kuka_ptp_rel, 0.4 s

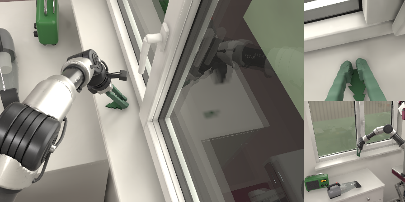R joints -42 38 15 85 -48 49 -97, 529 458 219, 51 0 -86, -1 -100 0, 6. Torso joints 261. Camera 297 -119 1174, 29 49 -83, 95 -28 16

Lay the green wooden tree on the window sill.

PTP_REL {A1 -0.02, A2 0.05, A3 0.02, A4 0.03, A5 0.02, A6 -0.04, A7 0.06}
GRIP(24.5)
